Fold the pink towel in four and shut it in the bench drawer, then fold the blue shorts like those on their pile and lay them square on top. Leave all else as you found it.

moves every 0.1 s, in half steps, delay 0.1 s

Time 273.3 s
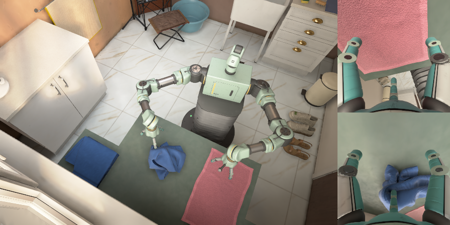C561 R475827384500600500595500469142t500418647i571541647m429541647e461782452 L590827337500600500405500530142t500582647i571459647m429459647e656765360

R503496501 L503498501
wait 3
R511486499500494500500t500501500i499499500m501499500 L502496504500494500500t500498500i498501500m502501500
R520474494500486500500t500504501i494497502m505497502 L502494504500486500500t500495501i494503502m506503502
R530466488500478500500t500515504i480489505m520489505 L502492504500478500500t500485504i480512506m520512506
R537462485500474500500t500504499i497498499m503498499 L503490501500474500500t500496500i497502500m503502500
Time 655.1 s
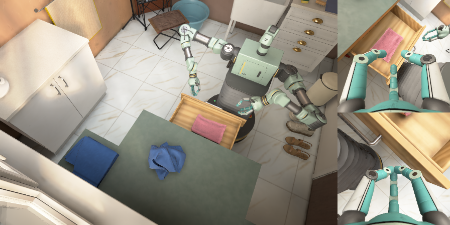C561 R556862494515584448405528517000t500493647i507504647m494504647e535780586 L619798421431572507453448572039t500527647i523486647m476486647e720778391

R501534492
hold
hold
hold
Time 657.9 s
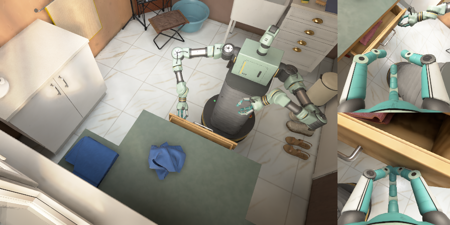C561 R526872437498568427414536536000t500490647i503501644m491502646e520796540 L619798421431572507453448572039t500527647i523486647m476486647e720778391

R461502431492508499500
R462502435492508499500
R465502441493508501500
R468502448494506499500m504499498
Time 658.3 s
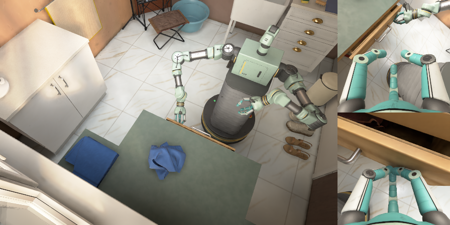C561 R521872428495565424416538538000t500490646i503501644m491502646e520799534 L619798421431572507453448572039t500527647i523486647m476486647e720778391

R472500453494506499500t500502498i502505500
R477500462
R482500471i502505501
R485498479t500502499
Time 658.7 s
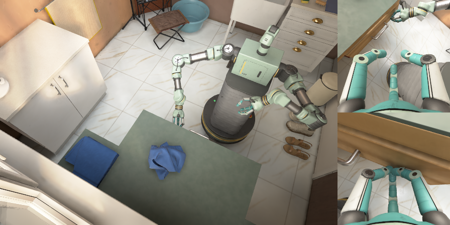C561 R518872421493563423417539539000t500489645i501501642m490502646e521802528 L619798421431572507453448572039t500527647i523486647m476486647e720778391

R486498480
R488498482m504499498
R489498483i504505502
Rt500513493i492497494m518492489
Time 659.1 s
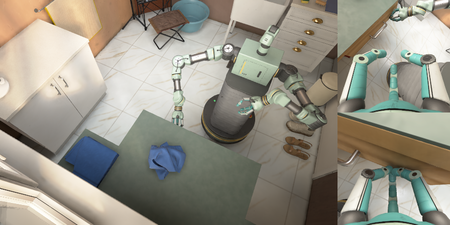C561 R516872419493563422417539539000t500489646i501501642m489502646e521801526 L619798421431572507453448572039t500527647i523486647m476486647e720778391

R492500491t500524486i481490483m530485476
Rt500529481i475486476m536483468
hold
R496498495t500526482
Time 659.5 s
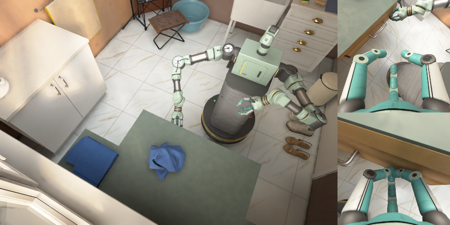C561 R516872418493563423417539539000t500494644i498504640m491498645e521801525 L619798421431572507453448572039t500527647i523486647m476486647e720778391

Ri478482478m536486470
R495498494t500526483
R494498492i478482478
R490498488i477481477m536486469
R489500483t500526482
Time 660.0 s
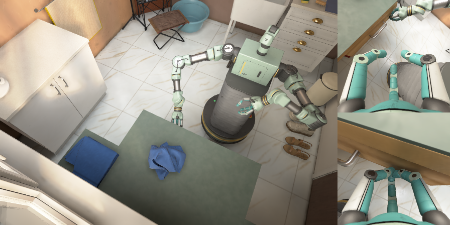C561 R516872418494563423417539539000t500495644i497505641m491499646e521801525 L619798422431572507453448572039t500527647i523486647m476486647e720778391

R486500480
R486500480t500526482i477480476m537485468
R486500480
R488500482
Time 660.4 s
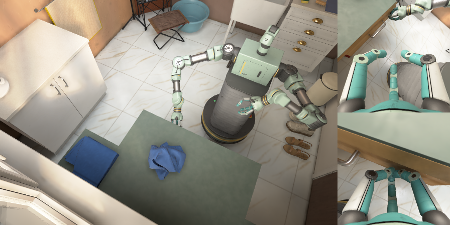C561 R515873416494563423417539539000t500496645i497505641m491498646e521800522 L619798421431572507453448572039t500527647i523486647m476486647e720778391

R488500482
hold
R486500483i478480476m537486468
Rt500525482i479480476
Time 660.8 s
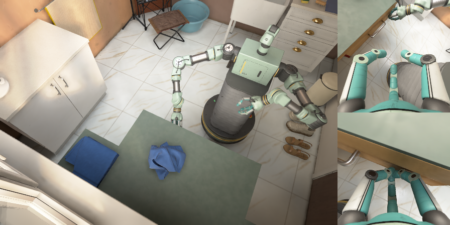C561 R515873416494563423417539539000t500496644i497505641m490498646e521799521 L619798422431572507453448572039t500527647i523486647m476486647e720779391

Rm536487468
Rt500524482i480481476
R487500485t500522484i482482479m533488472 Lt500501500i501500500m499500500
R492498496501502502500t500520484i484483480m532489473 L502496496502494499500
R496494511504502502500t500523483i480481477m534486470 L504494492505490496500t500502500i502499500m498499500
R504490527508500501500t500517489i486485486m527489479 L505492491506484495500t500502500
